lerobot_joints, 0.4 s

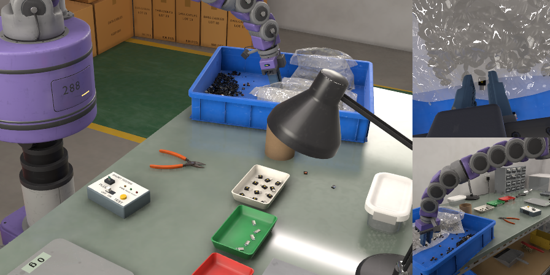R joints -54 33 -2 3 -11 18 50, 486 624 31, 26 14 -96, 25 -97 -7, 20. Torso joints 153. Base. Camera 1188 -943 798, -46 74 -49, 84 54 2
{"j1.pos": -53.9, "j2.pos": 32.8, "j3.pos": -1.9, "j4.pos": 3.5, "j5.pos": -11.0, "j6.pos": 17.6, "j7.pos": 49.5, "grip.pos": 22, "t1.pos": 152.8, "forward.pos": 0.0, "left.pos": 0.0, "turn_left.pos": 0.0}

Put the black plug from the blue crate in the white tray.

{"j1.pos": -53.7, "j2.pos": 33.7, "j3.pos": -2.1, "j4.pos": 2.3, "j5.pos": -11.0, "j6.pos": 18.3, "j7.pos": 49.1, "grip.pos": 22, "t1.pos": 152.8, "forward.pos": 0.0, "left.pos": 0.0, "turn_left.pos": 0.0}
